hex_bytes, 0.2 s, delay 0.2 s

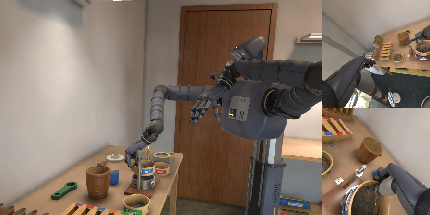R -116 427 1058, 0 100 0, -100 0 -8, 0, tips 14 41 124, 24 51 125, 4 51 124, -10 43 56, -22 42 51. L 174 145 852, 0 100 0, 91 0 42, 96, tips 15 12 123, 21 -106 124, 4 -106 125, -13 -107 122, -28 -104 102. Base. Camera 528, 1 12 99, 100 -4 0

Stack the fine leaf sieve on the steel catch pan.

800800800800800800FFF800800800800800800800800800800800800800800800800800800800800800000800800800800800800800800800800800800800800800800800800
